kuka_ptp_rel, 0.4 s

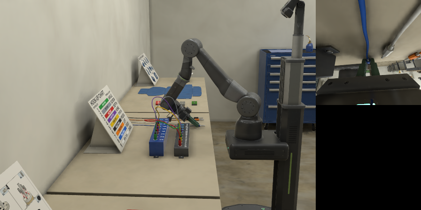R joints 16 53 93 -10 82 -7, 336 -183 816, -76 4 -64, -5 -100 0, 13. Torso joints 406. Base. Camera 380 1945 1487, 8 -96 -25, -100 -8 -2

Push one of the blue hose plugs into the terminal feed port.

PTP_REL {A1 8.17, A2 -9.02, A3 1.96, A4 0.30, A5 0.69, A6 1.53}
GRIP(0.1)
